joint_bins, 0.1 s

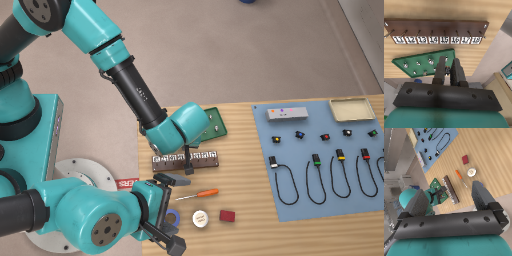R joints -6 3 131 -68 7 -89, 554 -254 304, 70 21 -69, -25 -82 -51, 94. L joints -32 48 97 -25 56 134, 589 -30 92, -6 11 -99, -99 10 7, 15. Camera 530 -365 891, 11 43 -89, 99 -7 9

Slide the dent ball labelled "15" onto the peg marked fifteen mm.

128 128 128 128 128 128 255 124 134 123 118 140 141 30
